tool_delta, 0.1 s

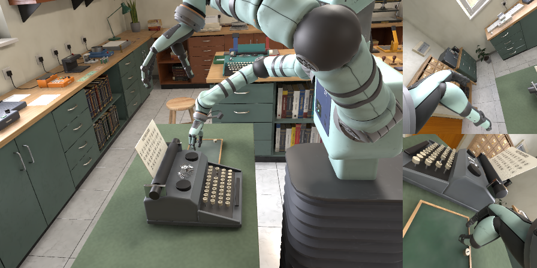R -65 677 1192, 0 100 -1, -61 -1 -79, 11, tips 13 23 104, 13 57 106, 5 36 62. L -83 202 664, 0 100 0, 92 0 39, 81, tips 13 10 103, 18 -89 104, 3 -90 105. Base. Camera 746, -3 46 89, 100 7 0

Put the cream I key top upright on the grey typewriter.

R461495514501499498501t500500500i500500500m500500500 L500500500500500500500 B500500500
